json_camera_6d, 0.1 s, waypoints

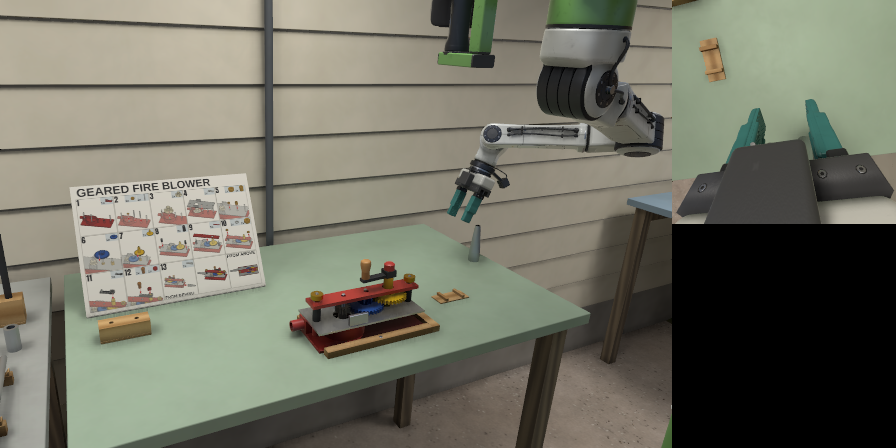R 345 -26 1457, -41 91 12, -45 -31 84, 50. Base. Camera 609, 4 -94 -33
{"arm": {"position": [0.345, -0.026, 1.457], "rotation": [-0.798, -0.286, -0.530, -0.445, -0.313, 0.839], "gripper": 0.050}, "base": [0.000, 0.000, 0.000]}

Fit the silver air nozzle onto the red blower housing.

{"arm": {"position": [0.367, -0.027, 1.474], "rotation": [-0.770, -0.344, -0.538, -0.446, -0.313, 0.839], "gripper": 0.050}, "base": [0.000, 0.000, 0.000]}
